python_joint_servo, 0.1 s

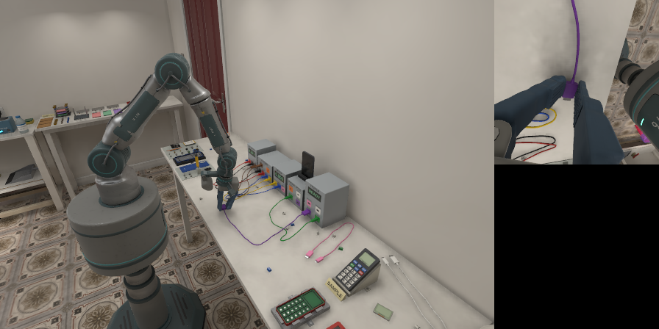R joints 24 38 123 9 29 -105, 398 -142 35, -14 14 -98, -94 28 18, 19. Torso joints 224. Base. Camera 32 -1096 776, 41 78 -47, 87 -49 -5
arm.servo_j([0.415, 0.672, 2.153, 0.151, 0.507, -1.824])
arm.gripper.move(0.019)
torso.move(0.224)
base.move(0.000, 0.000, 0.000)

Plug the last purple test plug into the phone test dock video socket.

arm.servo_j([0.412, 0.666, 2.148, 0.149, 0.518, -1.819])
arm.gripper.move(0.016)
